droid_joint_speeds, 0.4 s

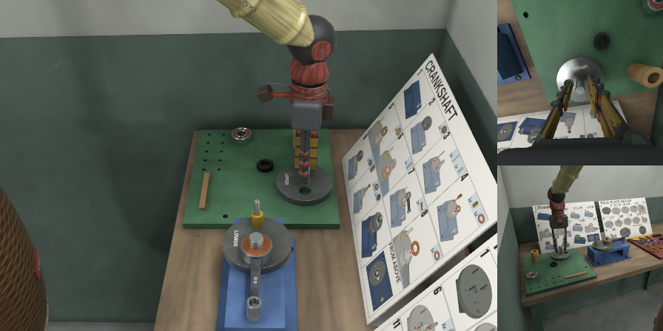R joints -1 42 25 65 1 48 28, 741 16 70, -1 1 -100, 46 89 0, 34. Torso joints 302. Camera 418 -713 743, 21 74 -64, 95 -31 -4

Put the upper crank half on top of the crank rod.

[0.00, 0.00, 0.00, 0.00, 0.00, 0.00, 0.00, 0.93, 0.000]
